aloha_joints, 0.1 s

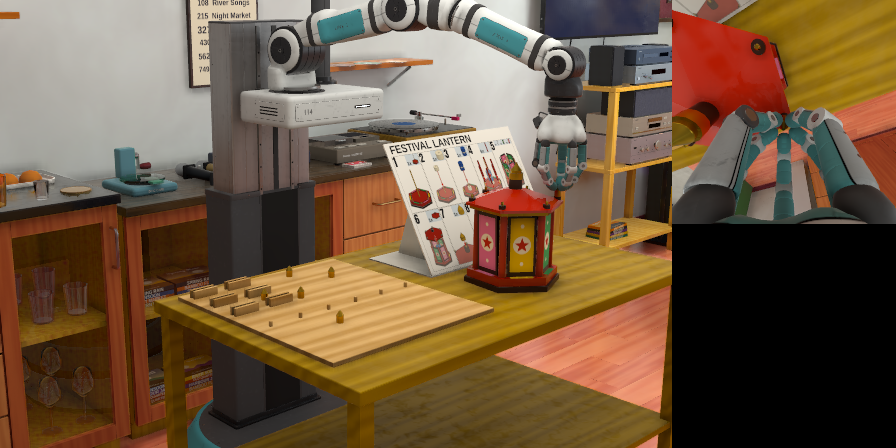R joints -10 67 44 0 69 -1, 784 128 214, 0 0 -100, 98 19 0, 15, tips 0 -17 146, 15 -4 146, 8 12 146, -8 12 146, -15 -5 145. Torso joints 826. Base. Camera 1928 -1527 605, -73 65 -24, 67 75 0
[-0.173, 1.165, 0.772, 0.002, 1.199, -0.022, 0.09, 0.000, -0.017, 0.146, 0.015, -0.004, 0.146, 0.008, 0.012, 0.146, -0.008, 0.012, 0.146, -0.015, -0.005, 0.145, 0.826, 0.000, 0.000, 0.000]

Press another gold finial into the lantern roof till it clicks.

[-0.167, 1.098, 0.806, 0.001, 1.233, -0.019, 0.11, 0.000, -0.018, 0.146, 0.017, -0.005, 0.146, 0.010, 0.014, 0.146, -0.010, 0.014, 0.146, -0.017, -0.005, 0.145, 0.826, 0.000, 0.000, 0.000]
